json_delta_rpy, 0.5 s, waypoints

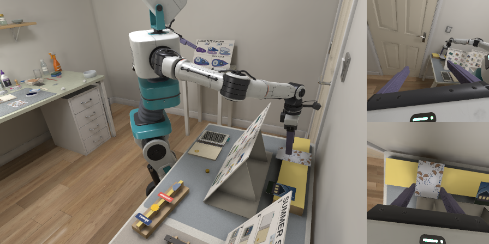R 529 -457 88, 7 -6 -100, -68 -73 -1, 82. L 314 314 416, 55 -76 -35, -66 -65 37, 128. Base. Camera -113 -1149 704, 20 85 -49, 96 -26 -6

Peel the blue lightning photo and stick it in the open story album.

{"right": {"position": {"x": -143.5, "y": -125.8, "z": 0.9}, "rotation": {"roll": 3.9, "pitch": 4.6, "yaw": -0.2}}, "left": {"position": {"x": 0.5, "y": 0.1, "z": -0.4}}, "base": {"forward": -0.1, "left": 0.0, "turn_left": 0.0}}
